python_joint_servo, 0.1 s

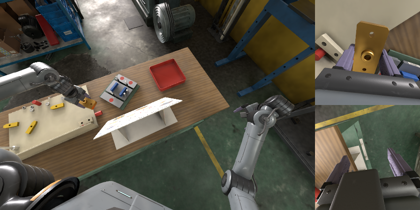R joints 25 12 -1 88 28 -115 18, 542 -361 127, 0 0 -100, -74 -67 0, 94. L joints 73 90 -100 102 -64 -6 12, 314 550 81, -1 0 -100, 100 3 -1, 58. Torso joints 568. Base. Camera 212 20 775, 34 13 -93, 37 -93 0
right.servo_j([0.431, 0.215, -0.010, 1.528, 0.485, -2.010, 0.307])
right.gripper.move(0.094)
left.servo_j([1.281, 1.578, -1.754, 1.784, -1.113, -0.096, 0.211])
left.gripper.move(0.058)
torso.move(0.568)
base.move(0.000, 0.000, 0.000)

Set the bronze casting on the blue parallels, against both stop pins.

right.servo_j([0.430, 0.210, -0.008, 1.521, 0.486, -2.001, 0.305])
left.servo_j([1.360, 1.482, -1.727, 1.777, -1.217, -0.096, 0.267])
left.gripper.move(0.048)
torso.move(0.571)
